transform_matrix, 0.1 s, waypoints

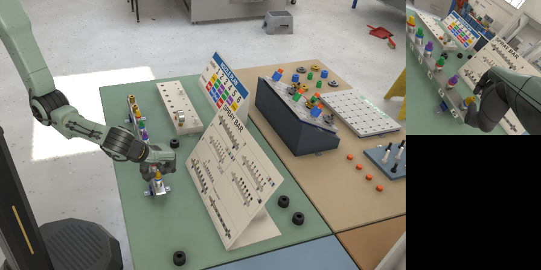R 239 -495 122, 6 0 -100, 99 -13 6, 13, tips 22 34 129, 23 78 130, 8 53 85, -13 48 77. Base. Camera -339 -1176 977, 60 52 -61, 67 -74 3
matrix: 0.127 0.990 0.064 0.239 0.992 -0.127 0.000 -0.495 0.008 0.064 -0.998 0.122; gripper: 0.013; thumb: 0.022 0.034 0.129; index: 0.023 0.078 0.130; middle: 0.008 0.053 0.085; ring: -0.013 0.048 0.077
base: 0.000 0.000 0.000

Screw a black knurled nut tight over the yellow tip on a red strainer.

matrix: 0.128 0.990 0.062 0.239 0.992 -0.128 -0.006 -0.495 0.002 0.063 -0.998 0.150; gripper: 0.012; index: 0.023 0.079 0.130; middle: 0.008 0.052 0.089; ring: -0.013 0.048 0.079
base: -0.001 0.000 0.000
